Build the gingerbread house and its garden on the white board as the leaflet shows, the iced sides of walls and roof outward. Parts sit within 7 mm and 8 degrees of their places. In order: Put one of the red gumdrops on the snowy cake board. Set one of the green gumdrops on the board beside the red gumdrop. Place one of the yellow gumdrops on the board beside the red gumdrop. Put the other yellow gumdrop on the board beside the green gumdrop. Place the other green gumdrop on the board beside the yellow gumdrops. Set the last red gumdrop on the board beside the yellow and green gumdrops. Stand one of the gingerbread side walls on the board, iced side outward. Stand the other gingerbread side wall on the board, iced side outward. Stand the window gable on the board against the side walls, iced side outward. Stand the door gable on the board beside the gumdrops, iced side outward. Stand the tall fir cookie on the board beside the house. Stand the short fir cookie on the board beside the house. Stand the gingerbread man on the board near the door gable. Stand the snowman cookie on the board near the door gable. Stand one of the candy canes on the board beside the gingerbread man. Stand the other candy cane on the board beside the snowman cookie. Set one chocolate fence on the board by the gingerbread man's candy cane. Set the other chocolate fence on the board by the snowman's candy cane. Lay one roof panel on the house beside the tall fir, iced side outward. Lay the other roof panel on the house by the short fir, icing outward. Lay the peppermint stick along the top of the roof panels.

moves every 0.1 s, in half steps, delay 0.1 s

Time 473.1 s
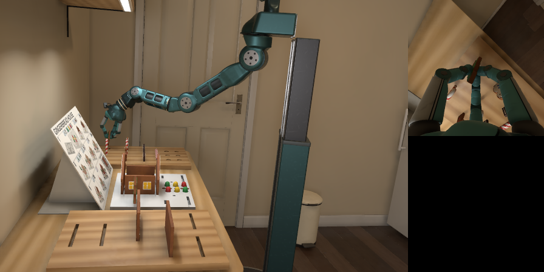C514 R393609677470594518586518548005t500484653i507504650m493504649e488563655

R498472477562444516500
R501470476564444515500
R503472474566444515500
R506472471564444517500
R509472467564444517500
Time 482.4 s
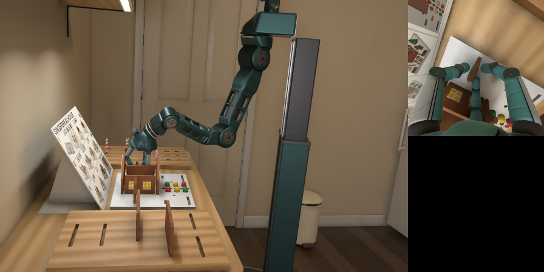C514 R444620588482598511598516514026t500477653i518510652m482510652e524587618

hold
hold
R500494498
R501484494500500498500
R501472494
R501462494
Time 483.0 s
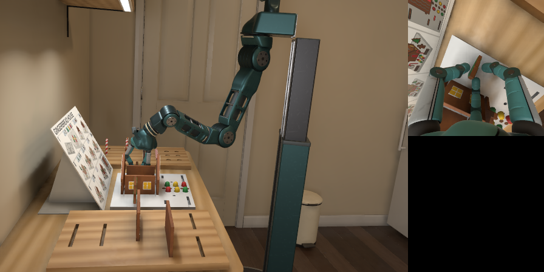C514 R444617587483598511598515514027t500478653i519511652m481511652e523587617

R501460494
R501464494
R501474496
R500484498
hold
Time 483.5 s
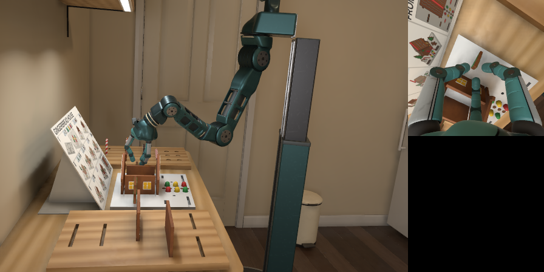C514 R444609586483598511598515514027t500478653i519511652m481511652e520585615

R500498500
hold
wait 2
R500492500e500492500
R500476500e500476500
R500460500e498462500
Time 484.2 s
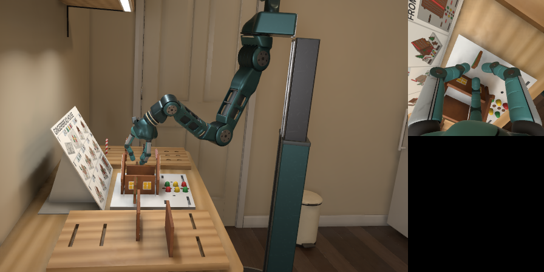C514 R444607586483598511598515514027t500478653i519511652m481511652e520583614

R500450500e496456499
R500450500e496456499
R500456500e498458500
R500460500e500460500
R500460500e500460500
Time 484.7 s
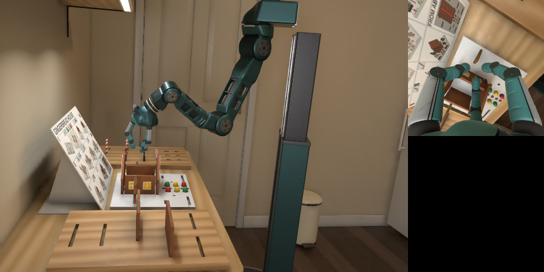C514 R444594586483598511598515514027t500478653i519511652m481511652e520571614

R500460500e500460500
R500466500e502462502
R500480500e505468505
hold
hold
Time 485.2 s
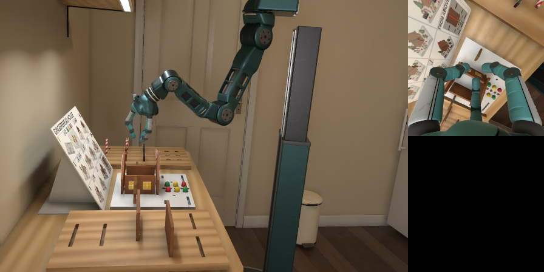C514 R444586586483598511598515514027t500478653i519511652m481511652e520562614

hold
hold
hold
R491502515496506497500t500497500i503502500m497502500
R482506531493512493500
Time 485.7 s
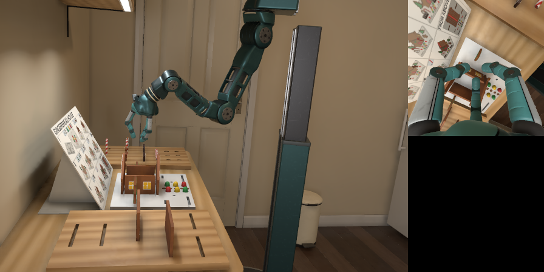C514 R444586586483598511598515513028t500478653i519511652m481511652e520562615

R469510551488522487500
R458514569485530483500
R451516582481534482500
R452518588479536482500
R456518589480538480500
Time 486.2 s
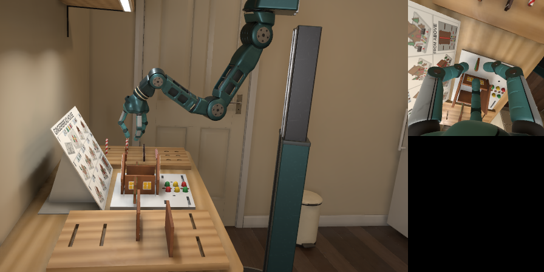C514 R434590603499600500599501487034t500475653i522513652m478513652e508558622

R458518589479538482500
R460520590477538483500
R462522588477538483500
R466524587479538484500
R471526584479538484500
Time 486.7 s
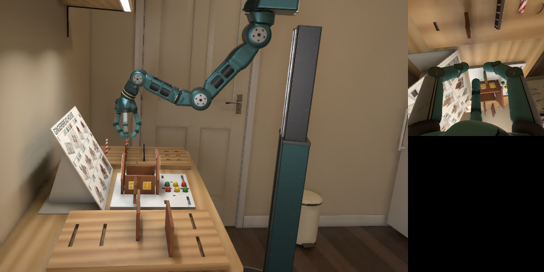C514 R423596627513596476586477455034t500475653i522513652m478513652e494550635

R477530573478536487500
R486532560482532490500
R493530547485526491500
R495524534489520494500
R498518520493514496500
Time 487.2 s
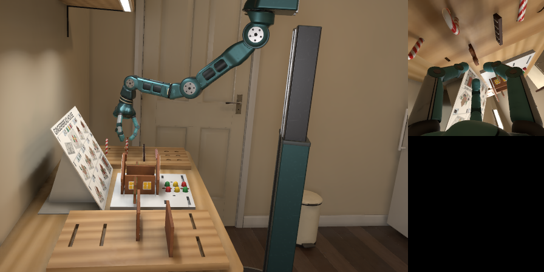C514 R419604643514588454566458438034t500475653i522513652m478513652e487541647

R500512512496508499500
R499506504498504500500
R500500500
hold
hold
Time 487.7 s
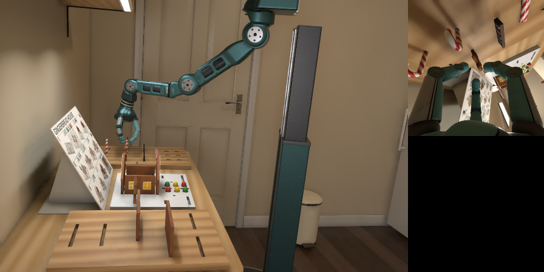C514 R418606646512586451562455436034t500475653i522513652m478513652e486540649

hold
R500512488
R500526478502502500500
R501536474
R503540474
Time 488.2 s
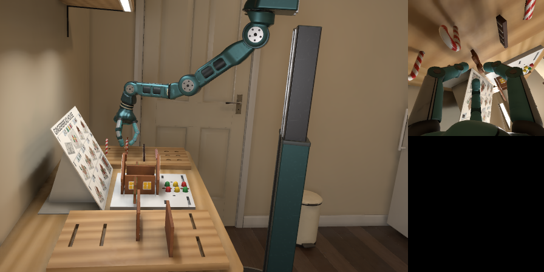C514 R419611642512587452561455435034t500475653i522513652m478513652e487541646

R504538478
R504530482
R502520488
R501512494
R500506498
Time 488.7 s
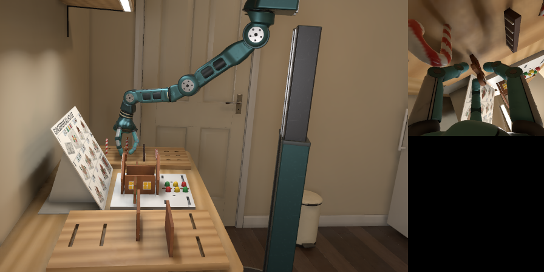C514 R419618638512587452561455435034t500475653i522513652m478513652e486540644

R500502498
hold
Rt500503500i498499500m502499500
Rt500505500i496498500m504498500
Rt500505500i496498500m504498500
